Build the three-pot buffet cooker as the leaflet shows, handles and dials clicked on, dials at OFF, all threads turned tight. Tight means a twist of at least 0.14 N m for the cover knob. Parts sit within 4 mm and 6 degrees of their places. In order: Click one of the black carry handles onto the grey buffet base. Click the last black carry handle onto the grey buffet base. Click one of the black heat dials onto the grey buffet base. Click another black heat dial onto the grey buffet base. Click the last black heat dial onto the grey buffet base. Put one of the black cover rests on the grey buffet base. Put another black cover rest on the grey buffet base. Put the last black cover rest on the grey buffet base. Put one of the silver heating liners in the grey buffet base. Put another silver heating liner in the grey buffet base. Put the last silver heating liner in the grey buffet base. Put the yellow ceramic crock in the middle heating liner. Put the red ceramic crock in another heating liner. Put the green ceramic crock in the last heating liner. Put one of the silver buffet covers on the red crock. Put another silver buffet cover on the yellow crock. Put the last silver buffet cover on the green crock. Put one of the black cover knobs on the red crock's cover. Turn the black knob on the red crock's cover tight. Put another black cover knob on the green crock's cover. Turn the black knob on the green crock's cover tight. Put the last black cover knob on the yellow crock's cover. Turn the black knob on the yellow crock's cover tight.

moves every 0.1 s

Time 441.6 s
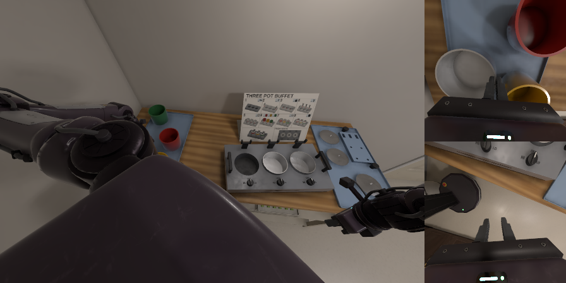C555 R604637259500600500594500534026e618541192 L413667346500600500599500484004e394548294 E547555

L500479498
L500486499e499498496
L500493499e500502499
hold
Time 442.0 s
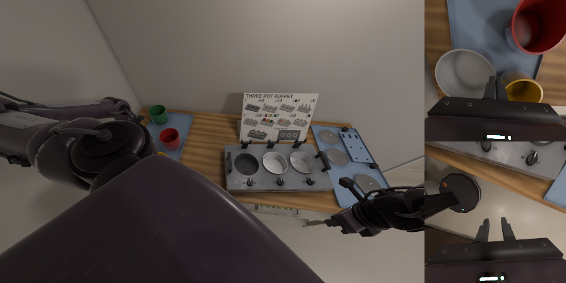C555 R604638259500600500594500534026e618541193 L413662346500600500599500484004e393547291 E547555

hold
hold
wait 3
L500498498
hold
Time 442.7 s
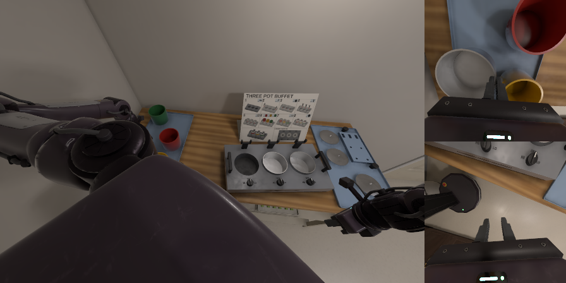C555 R604638259500600500594500534026e618541192 L413662346500600500599500484004e393547290 E547555

hold
hold
L500489499
L502477499
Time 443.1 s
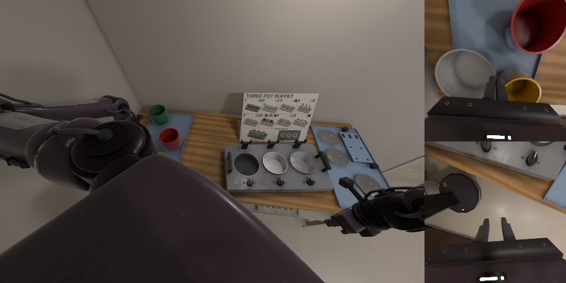C555 R604638259500600500594500534026e618541192 L413659346500600500599500484004e393546289 E547555

L507468500e499494493
L513463502500501500500e499494494
L523468505500502500500e501498503
L534478508500503500500e504502516
